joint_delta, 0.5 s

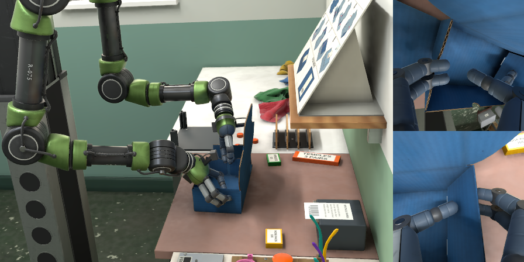R joints -20 -23 103 47 -34 65, 449 -81 44, 72 -1 -69, -3 -100 -2, 23, tips 0 -9 124, 12 31 136, -12 30 132. L joints -1 -9 100 59 -78 97, 440 78 65, 10 -32 -94, 20 -92 34, 24, tips 0 21 130, 12 -20 131, -12 -20 131. Torso joints 714. Base. Camera 599 -1331 776, -17 91 -39, 99 15 -7

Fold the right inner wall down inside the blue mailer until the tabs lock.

R517515477529489466477t500504499i500494494m500492498 L503501487508500491504t500500500i500496503m500497502 B500500500
